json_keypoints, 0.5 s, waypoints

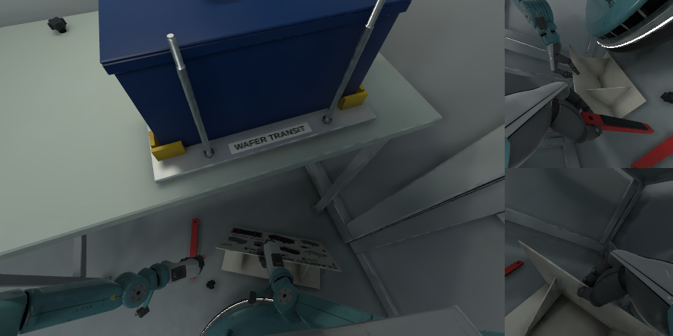R 371 -53 253, 22 27 -94, 96 -22 16, 0, tips 18 37 123, 21 49 125, 5 51 124. L 378 174 268, 44 -2 -90, 3 100 0, 13, tips 15 -27 124, 15 -64 125, 7 -45 62. Base. Head -8 62. Camera 281 -9 1047, 46 -6 -88, -14 -99 0
{"right": {"points": [344.3, -84.7, 365.3, 361.2, -50.4, 251.1, 380.4, -54.8, 254.4], "thumb": [18.5, 36.8, 123.5], "index": [21.2, 49.5, 125.4], "middle": [4.7, 50.8, 123.8]}, "left": {"points": [325.0, 176.2, 375.8, 378.4, 190.7, 268.1, 377.3, 158.1, 268.1], "thumb": [15.4, -26.9, 124.2], "index": [15.4, -64.2, 125.0], "middle": [6.6, -44.9, 62.2]}, "base": [0.0, 0.0, 0.000], "head": [-0.138, 1.082]}

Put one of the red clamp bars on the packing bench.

{"right": {"points": [338.9, -83.9, 361.2, 354.2, -49.2, 246.9, 373.6, -53.3, 250.1], "thumb": [24.6, 66.8, 108.5], "index": [18.8, 29.8, 116.1], "middle": [4.7, 43.8, 120.7]}, "left": {"points": [324.9, 176.4, 376.2, 378.2, 184.5, 268.5, 377.5, 164.6, 268.5], "thumb": [16.4, -44.3, 119.1], "index": [17.9, -47.9, 119.5], "middle": [6.6, -44.9, 62.1]}, "base": [-0.1, 0.2, 0.000], "head": [-0.135, 1.082]}
